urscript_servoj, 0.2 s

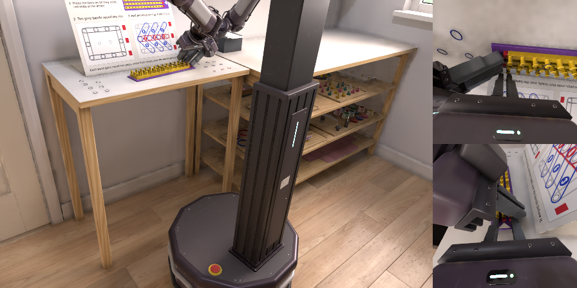R joints 28 14 -1 18 -77 -19 131, 431 -121 820, 0 82 -57, 100 0 1, 27. L joints 18 -6 -78 54 38 -48 47, 460 -101 837, 67 -1 -74, 1 100 0, 6. Torso joints 923. Base. Camera -566 760 1216, 58 -63 -51, -71 -70 7
servoj([0.4845, 0.2367, -0.0249, 0.3137, -1.3409, -0.3281, 2.2943]) # right
rq_move(193) # right
servoj([0.3175, -0.0991, -1.3664, 0.9510, 0.6568, -0.8328, 0.8166]) # left
rq_move(241) # left
set_torso([0.923])
set_base([0.000, 0.000, 0.0000])

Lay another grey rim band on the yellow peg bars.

servoj([0.4784, 0.2324, -0.0351, 0.3076, -1.3084, -0.3375, 2.2841]) # right
rq_move(192) # right
servoj([0.3204, -0.0864, -1.3671, 0.9887, 0.6681, -0.8578, 0.7980]) # left
rq_move(225) # left
set_torso([0.922])
